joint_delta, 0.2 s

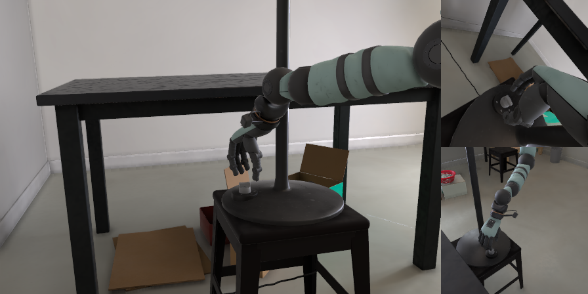R joints -30 7 79 11 -49 -6, 461 234 495, 3 -7 -100, 92 40 0, 48, tips 15 15 124, 23 78 126, 5 79 125, -14 79 122, -35 79 109. Torso joints 246. Base. Camera -429 487 769, 95 -20 -22, -21 -98 -2

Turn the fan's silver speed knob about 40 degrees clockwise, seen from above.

R506516454489529507490t500505499i500496499m500498500r500497500l501497500 B500500500
